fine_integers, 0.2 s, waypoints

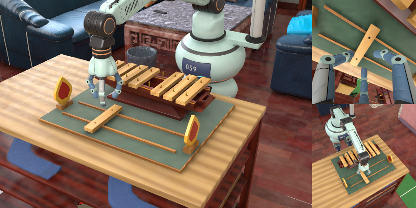R 677 -45 108, -1 -1 -100, -3 100 -1, 54, tips 0 -35 146, 31 17 146, -30 18 146. Base. Camera 1544 682 711, -75 -45 -49, -52 85 1
67655,-4461,10842,468,-31353,123,5417,0,-3512,14638,3052,1736,14625,-3007,1796,14620,0,0,0

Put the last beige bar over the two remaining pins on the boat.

67850,-4333,7442,475,-31442,95,5427,0,-3569,14614,2991,1761,14639,-3019,1791,14614,-6,-2,0
